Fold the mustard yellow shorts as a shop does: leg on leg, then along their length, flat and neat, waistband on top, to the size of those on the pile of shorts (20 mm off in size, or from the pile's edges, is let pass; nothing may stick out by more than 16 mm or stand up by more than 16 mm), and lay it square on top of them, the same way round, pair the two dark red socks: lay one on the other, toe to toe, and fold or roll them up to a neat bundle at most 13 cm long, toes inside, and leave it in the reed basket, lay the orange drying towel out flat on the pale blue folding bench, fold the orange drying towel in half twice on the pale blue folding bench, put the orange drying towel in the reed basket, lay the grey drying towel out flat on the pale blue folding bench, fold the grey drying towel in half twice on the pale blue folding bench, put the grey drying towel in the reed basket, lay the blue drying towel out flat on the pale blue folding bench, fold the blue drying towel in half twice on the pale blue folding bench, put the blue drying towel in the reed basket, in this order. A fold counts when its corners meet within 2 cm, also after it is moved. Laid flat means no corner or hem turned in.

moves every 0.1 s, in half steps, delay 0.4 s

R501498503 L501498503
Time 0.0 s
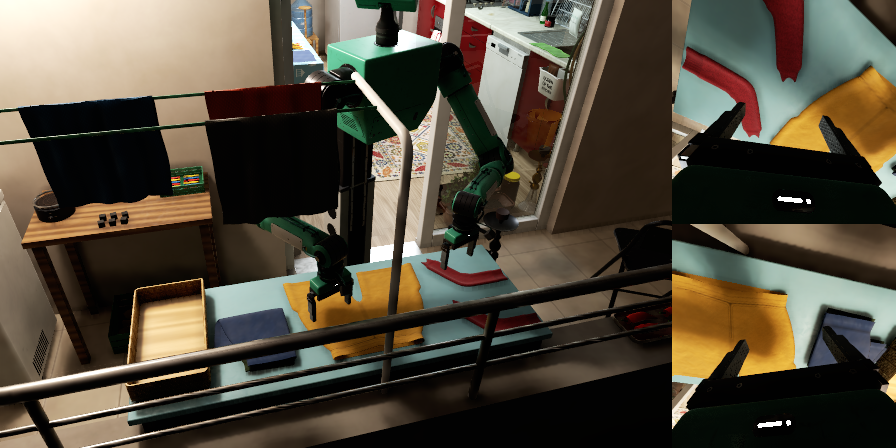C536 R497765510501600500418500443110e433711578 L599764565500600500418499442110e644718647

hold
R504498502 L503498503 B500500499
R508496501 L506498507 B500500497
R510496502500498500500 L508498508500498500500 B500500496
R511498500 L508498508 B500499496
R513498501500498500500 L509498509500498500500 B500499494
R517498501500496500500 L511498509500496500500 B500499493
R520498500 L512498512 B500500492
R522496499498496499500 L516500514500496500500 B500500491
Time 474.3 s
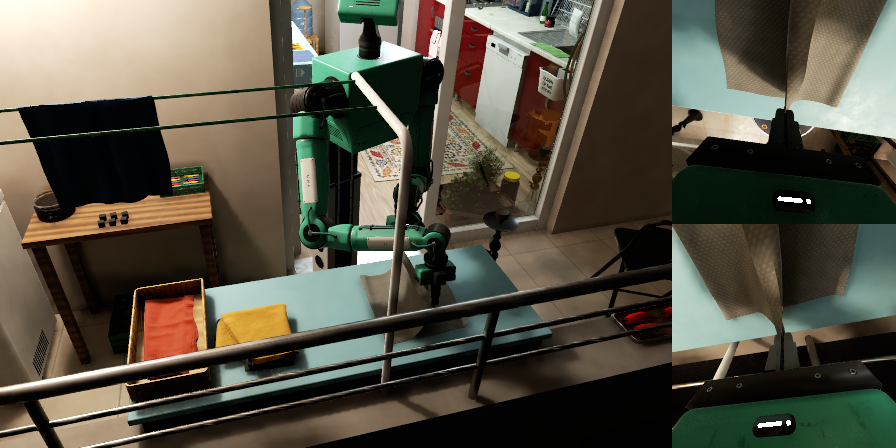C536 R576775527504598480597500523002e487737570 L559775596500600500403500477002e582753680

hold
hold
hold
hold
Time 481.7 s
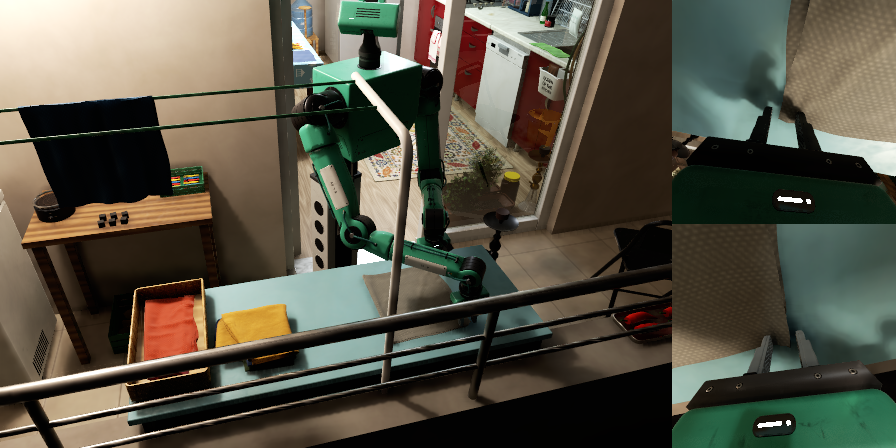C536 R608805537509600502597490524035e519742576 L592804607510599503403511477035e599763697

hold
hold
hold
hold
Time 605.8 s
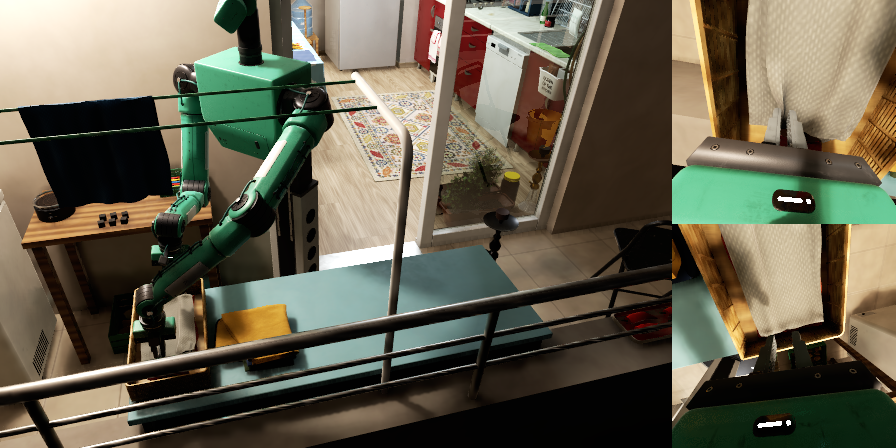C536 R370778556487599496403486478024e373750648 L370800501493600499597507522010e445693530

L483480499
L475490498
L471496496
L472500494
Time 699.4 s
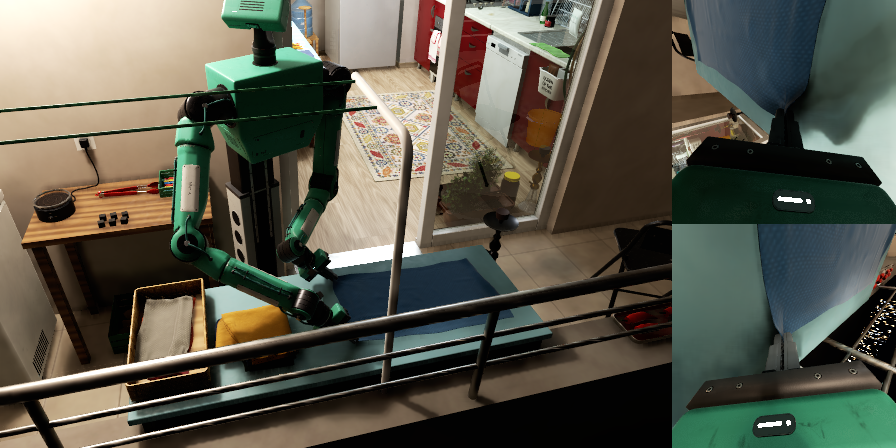C536 R518803517571570501567432530002e396727539 L502803588568571515430570484002e493754669

R485498494499500497500 L483498495
R484500493 L481498494501500498500
R483500495501498498500 L481500494
R485498495 L482500492
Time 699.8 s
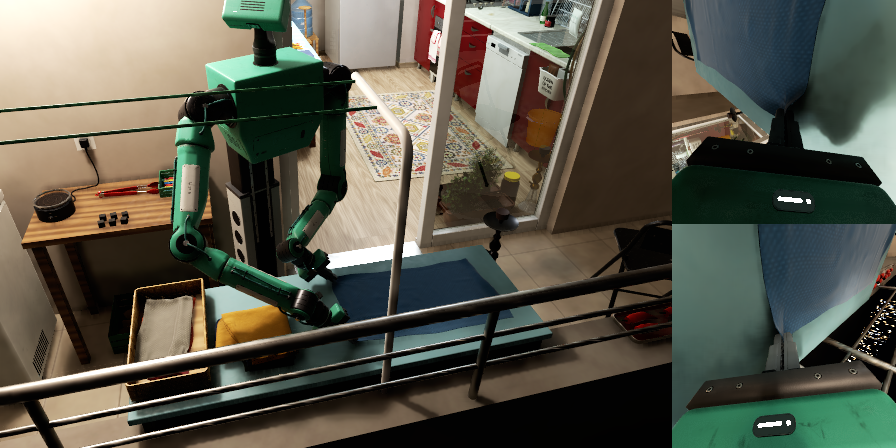C536 R517803517571570501567432530002e395726539 L501803588568572515430570484002e498754666

R485498495 L484498493
R485498495499500497500 L483498495501500498500
R485498494 L483498495
R488498497 L486500496e498496486
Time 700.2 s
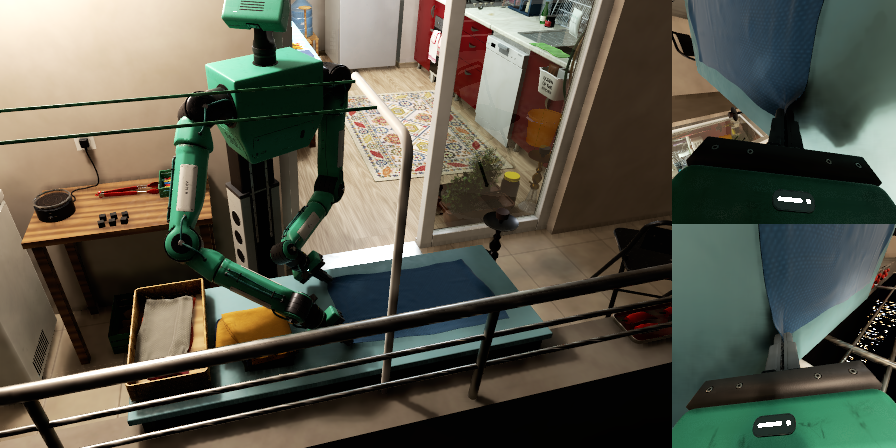C536 R513803515572569502565431530002e392726539 L496803586569571516431571484002e496753663

R494498499 L492498499e508496488
hold
hold
hold
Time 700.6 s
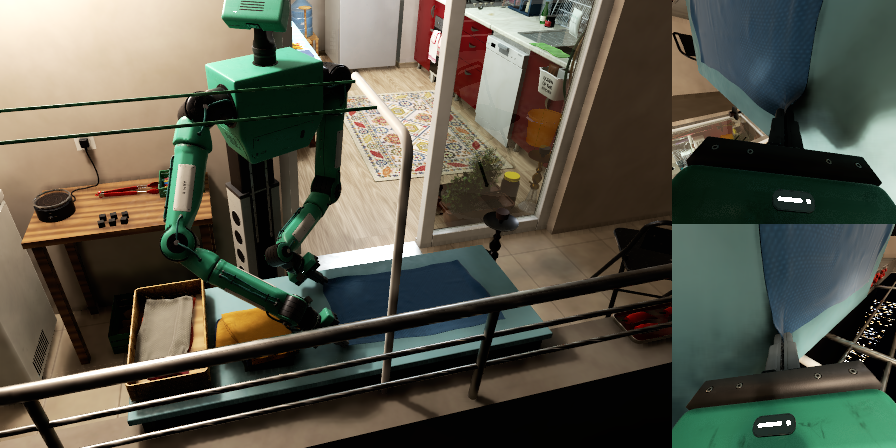C536 R510803513573568502565430530002e389726539 L492803584570570516432572485002e493753660

L499500502
hold
L499498502498500499500
R499496502500500500510 L501498503498500499510
hold
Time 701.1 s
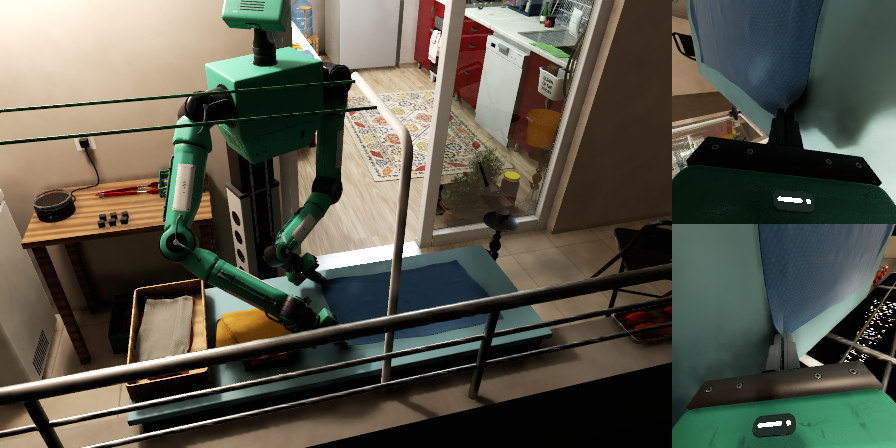C536 R509803513573568502565430531002e389726539 L492803584570570516432571485002e493752659

hold
hold
hold
hold
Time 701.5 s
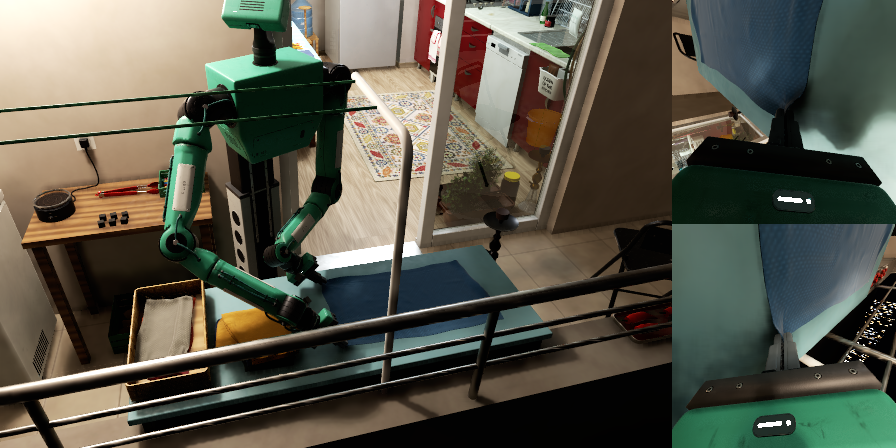C536 R509803513573568502564430530011e388725539 L492803584570570516432572484012e493752659

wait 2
R493500501500500504503 L493498501500500504503e504500495
R483500499500502509505 L484498497498500510505e505500494
R473500497501504518500 L476496496495500515500e501500498
R465500495500504524503 L471494496496500520500
R469496495499504526500 L473492497496500524500
R477490497499504528500 L479490497495500526503
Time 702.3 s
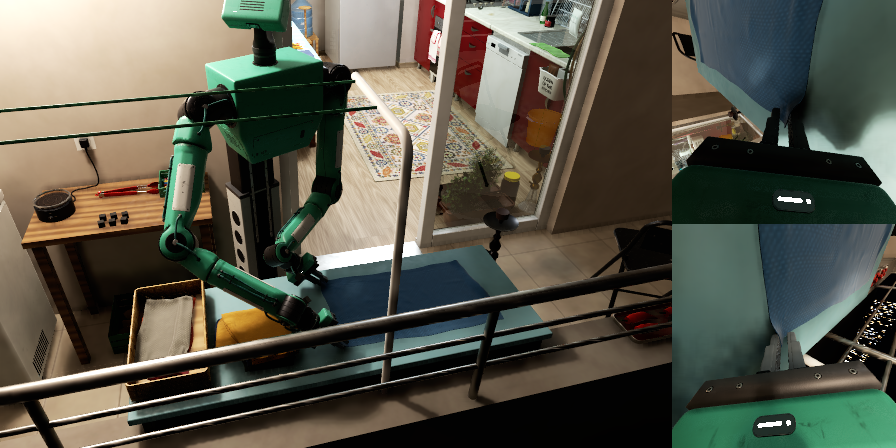C536 R509803513573569502565430530013e388725539 L491803584569570516431571484015e494752659

R489482500499504528500 L489486500492500527500
R497478503496504529504 L497482501492500527500
R499474502496504529500 L501476503492500527500
R500472500499504528500 L500472500493500525504
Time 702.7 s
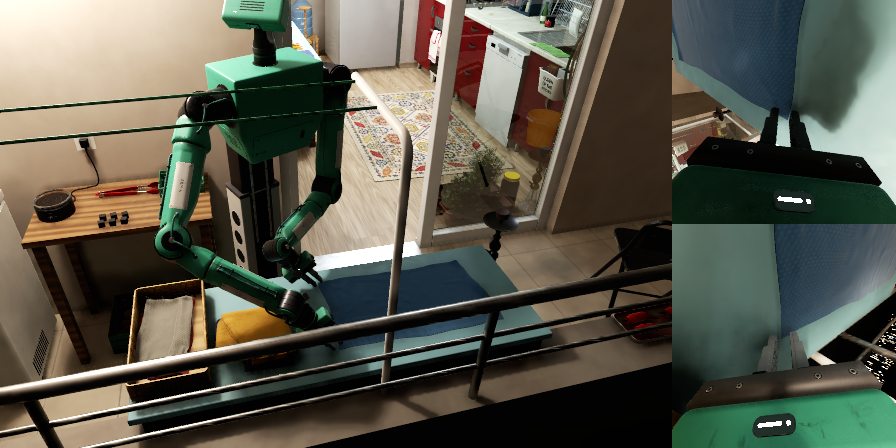C536 R503803512561579501576441528018e387721535 L486802583558580514422560483017e493753660

R501472503499506526500 L502472501494500524500
R507472503498506525504 L505472502495500522500
R511474505498506523500 L509474504496500518500
R516476507499506522500 L514474504497500516504
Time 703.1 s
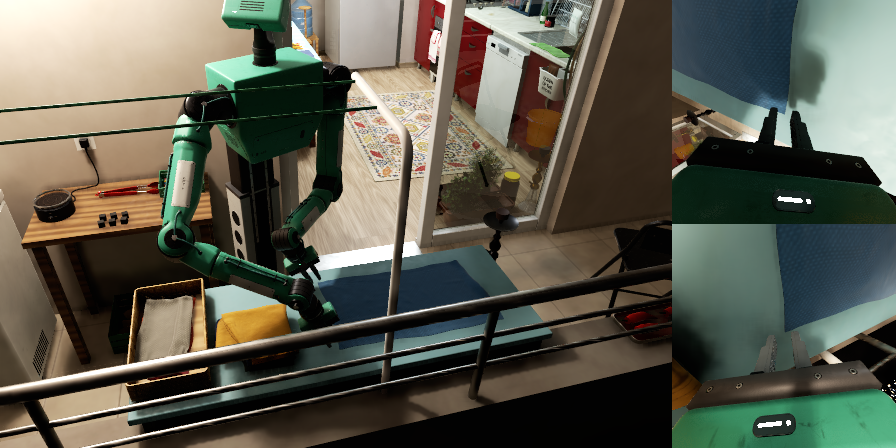C536 R501799511543590497587459526022e391717531 L484798582540591509411541480020e494754665

R517478505500506520500 L515474505498500514500
R519478506500506515500 L515476505497500512500
R515482506500504511500 L512482503498500510500
R507488503500502509500 L505488502499500506500
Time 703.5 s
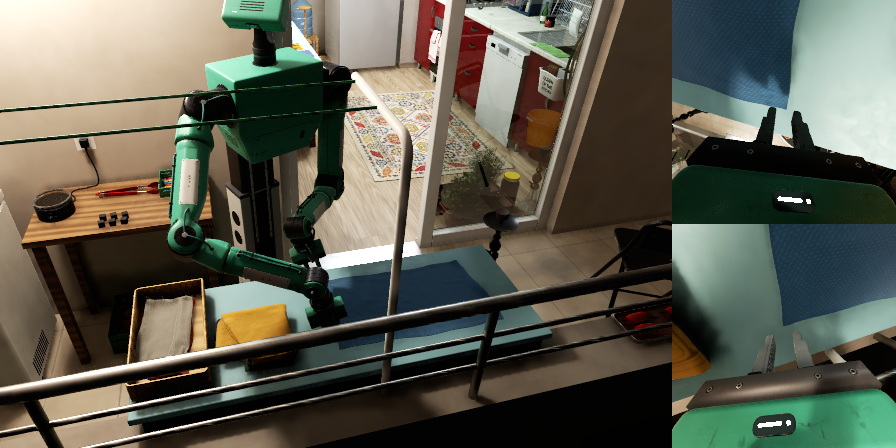C536 R503793512525597495595476522026e400714529 L485792582524597505406525479024e496755668

L501494503499498502500
R501496503
hold
hold
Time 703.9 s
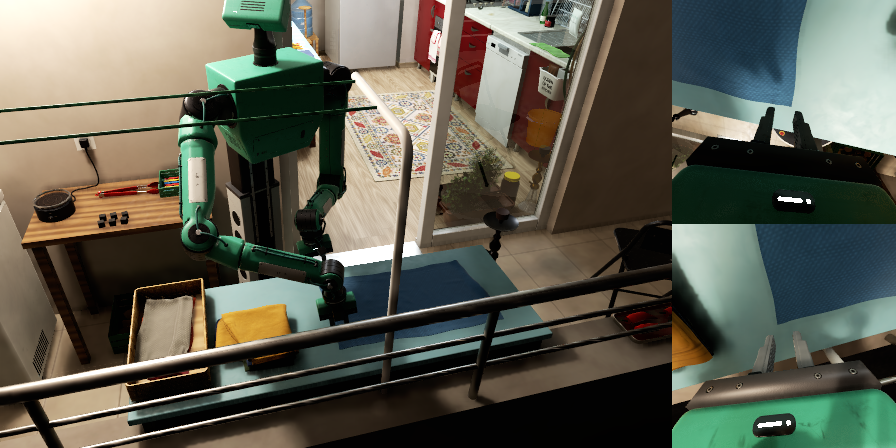C536 R506789512513599495598488518026e408712528 L488788582515599504403515479028e497755670

L523498508
L547496512
L570494516
L586494518
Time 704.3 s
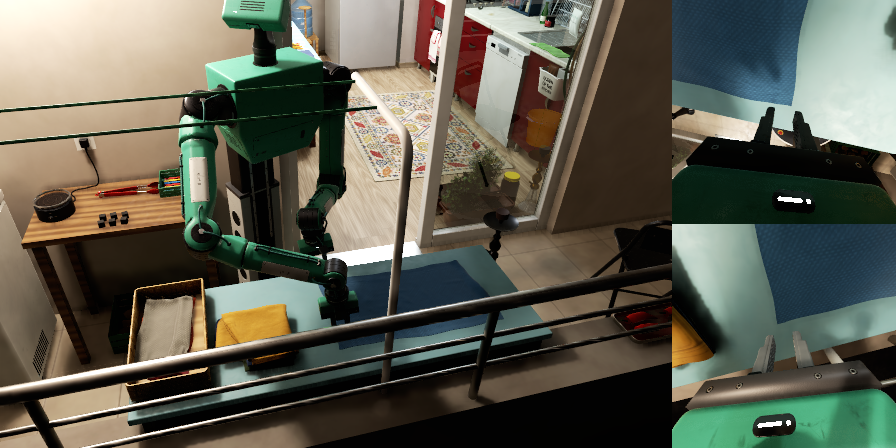C536 R507789513511599495598490518026e410712528 L488787582514599503404514478028e497755670

L592494519
L592494519
L592496519
L591498521
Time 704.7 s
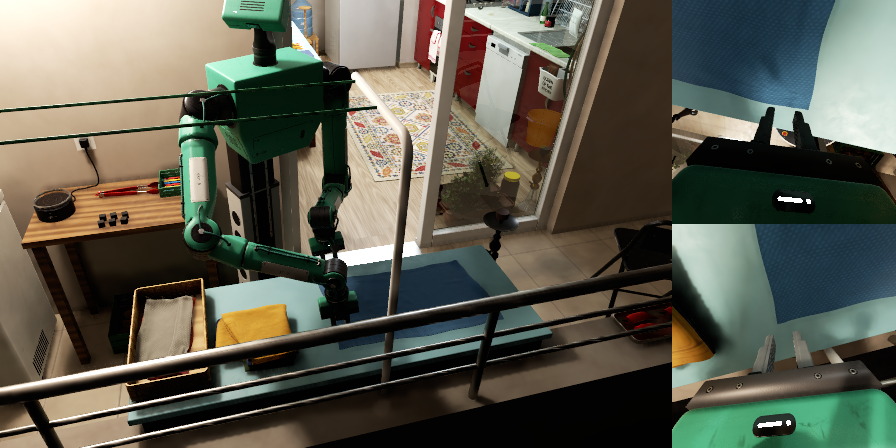C536 R507789513511599495598490518026e410712528 L500786585514599503404514478028e502755672

L592498519
L590498518499502502500
L590500520
L592500519499500502500
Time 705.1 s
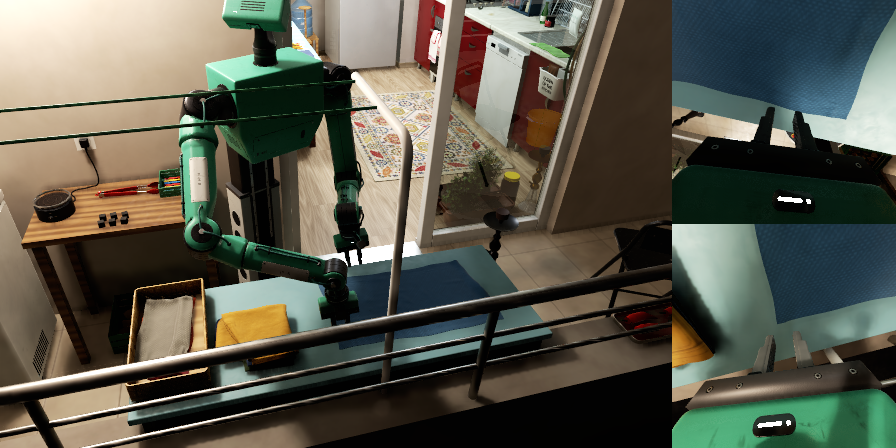C536 R507789513511599495598490518026e410712528 L521786588513599503403514478028e513754677

L590500518
L590502518498500504500
L589504517498500504500
L590504518499500502500
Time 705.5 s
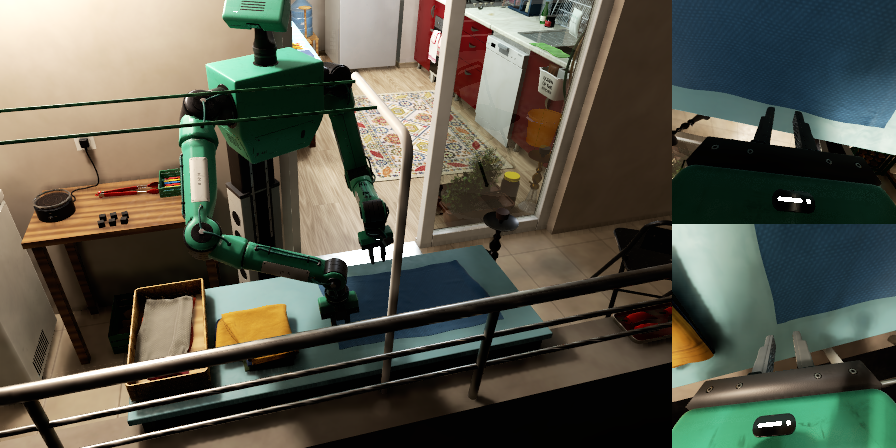C536 R507789513511599495598490518026e410712528 L541786592512599503403513479028e524752681

L590506518499500502500
L589506517498500504500
L590506518498500504500
L589508517498500504500
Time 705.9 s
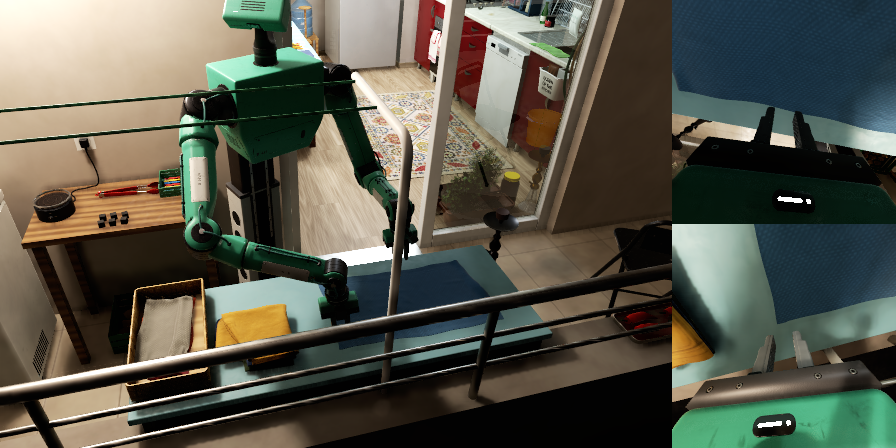C536 R507789513511599495598490518026e410712528 L561787595510599502403510478028e534749684

L587512517498500504500
L587514517498500504500
L583522515499500506500
L579528515499500506500
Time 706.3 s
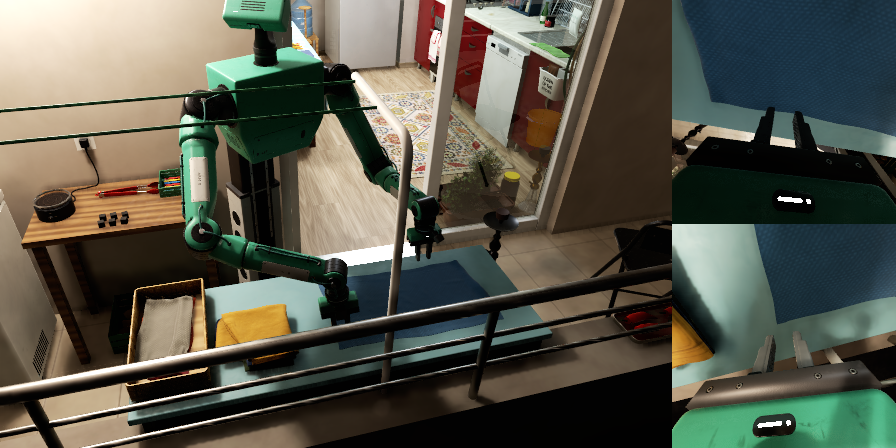C536 R507789513511599495598490518026e410712528 L582788599507600501403507478028e543745685

L554528511498500505500
L526522505
L507512503
L499502502500500500500
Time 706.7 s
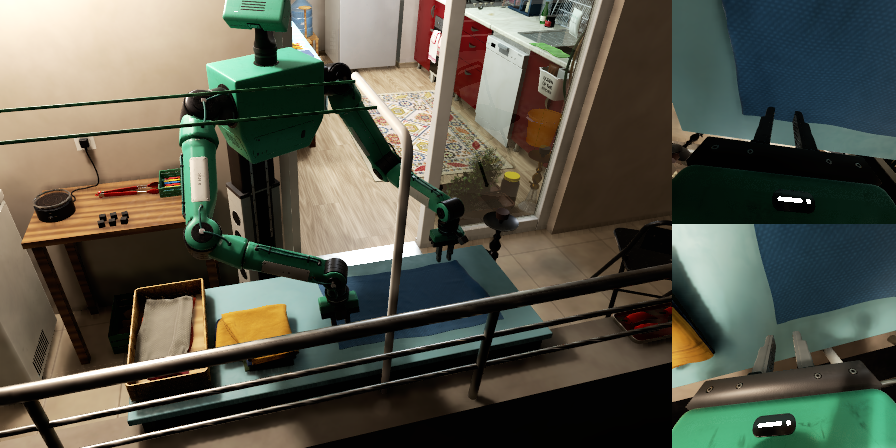C536 R507789513511599495598490518026e410712528 L601793602502600501402502478028e551741683

hold
hold
hold
hold
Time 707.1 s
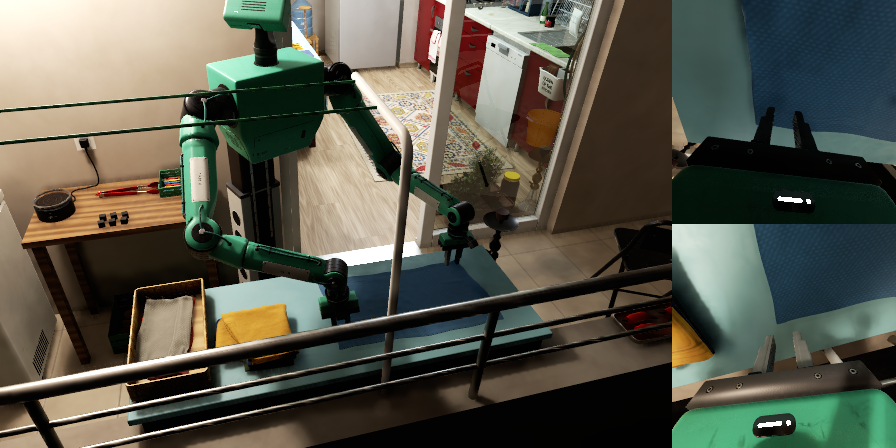C536 R507789513511599495598490518026e410712528 L607798603500600500402500478028e554739681

L496496498
hold
hold
L497498501
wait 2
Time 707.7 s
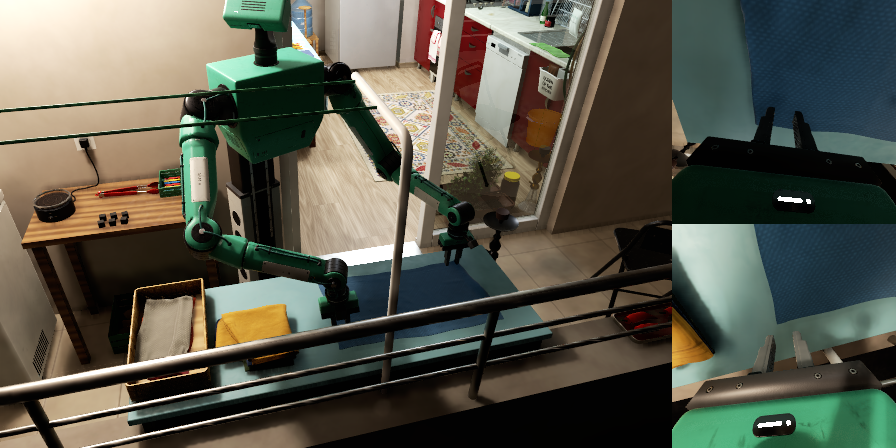C536 R507789513511599495598490518026e410712528 L607798603500600500402500478028e554739681

L501508512500498500497
L504520521498498499497
L502530516
L499534506
L497520501
hold
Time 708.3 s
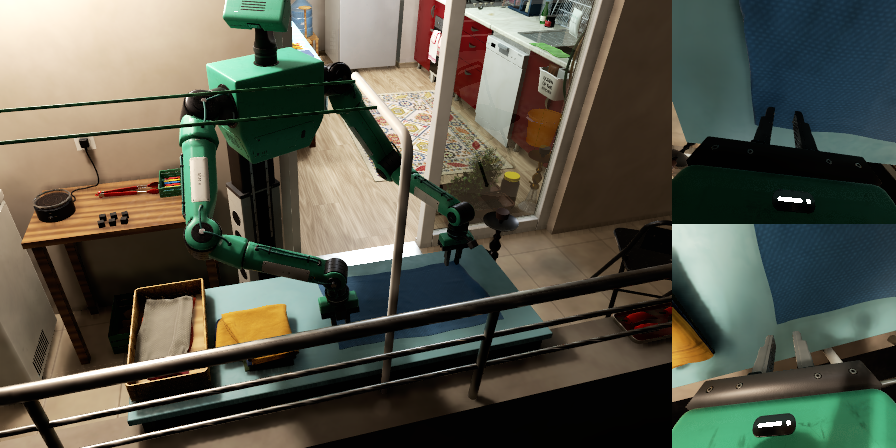C536 R507789513511599495598490518026e410712528 L607798603500600500403500478025e554739681

hold
hold
L499498502
L500500500
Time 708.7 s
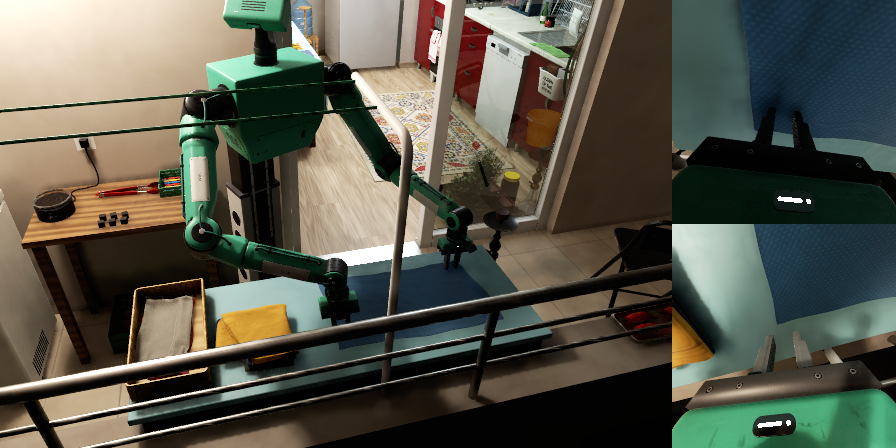C536 R507789513511599495598490518026e410712528 L607805605500600499403500477025e553740682

L498502499
L497502501
L497502501
L497502501
L497504501
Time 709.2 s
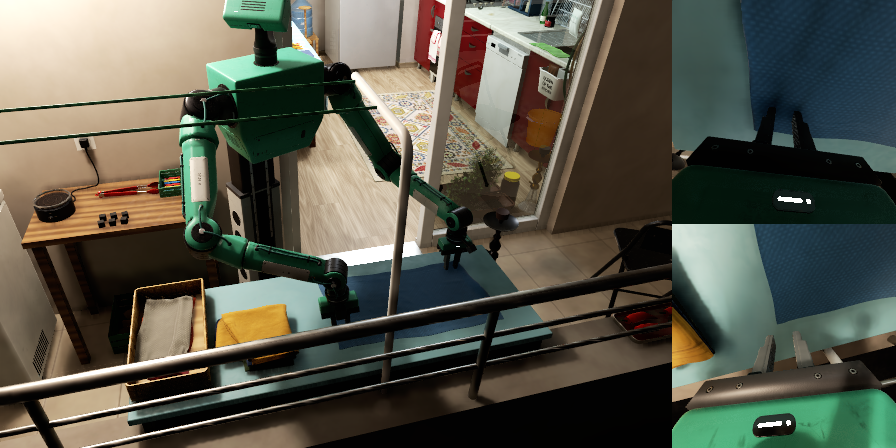C536 R507789513511599495598490518026e410712528 L607805605500600499403500477025e553740682

hold
hold
hold
hold
